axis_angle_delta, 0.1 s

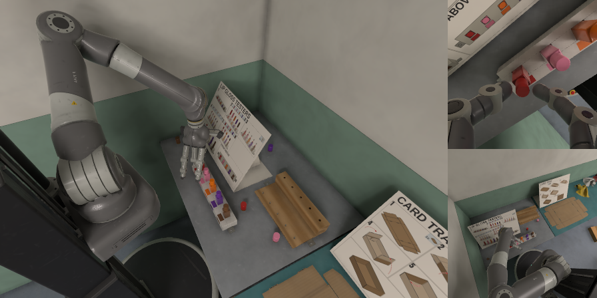R 424 71 103, -5 -3 -100, -86 -51 6, 27, tips 0 -26 175, 30 116 165, 0 24 178, -30 114 165. Base. Camera 47 -483 831, 47 51 -72, 71 -70 -3

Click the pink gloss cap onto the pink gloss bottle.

position: 0.0 0.0 0.2; gripper: 3.3; thumb: 0.0 -0.4 0.1; index: 0.0 0.7 -0.6; middle: 0.0 0.3 0.1; ring: 0.0 0.9 -0.7
base: 0.0 0.0 0.0
